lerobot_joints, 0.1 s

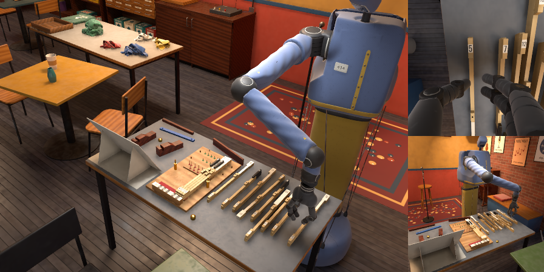R joints 81 21 -106 91 -71 -8 -93, 746 -26 88, -1 -1 -100, -29 -96 1, 22, tips 0 -23 177, 15 21 178, -15 22 178. Torso joints 859. Base. Camera 1999 88 1293, -75 -37 -55, -45 89 2
{"j1.pos": 81.3, "j2.pos": 20.5, "j3.pos": -106.2, "j4.pos": 90.5, "j5.pos": -71.3, "j6.pos": -8.2, "j7.pos": -93.1, "grip.pos": 14, "thumb_x.pos": 0.0, "thumb_y.pos": -22.8, "thumb_z.pos": 176.9, "index_x.pos": 15.2, "index_y.pos": 21.5, "index_z.pos": 177.9, "middle_x.pos": -15.2, "middle_y.pos": 21.5, "middle_z.pos": 178.1, "t1.pos": 859.0, "forward.pos": 0.0, "left.pos": 0.0, "turn_left.pos": 0.0}

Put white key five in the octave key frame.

{"j1.pos": 81.3, "j2.pos": 19.7, "j3.pos": -106.5, "j4.pos": 90.2, "j5.pos": -70.6, "j6.pos": -8.5, "j7.pos": -96.3, "grip.pos": 14, "thumb_x.pos": 0.0, "thumb_y.pos": -22.9, "thumb_z.pos": 176.9, "index_x.pos": 15.2, "index_y.pos": 22.0, "index_z.pos": 177.9, "middle_x.pos": -15.2, "middle_y.pos": 21.6, "middle_z.pos": 178.1, "t1.pos": 859.0, "forward.pos": 0.0, "left.pos": 0.1, "turn_left.pos": 0.0}
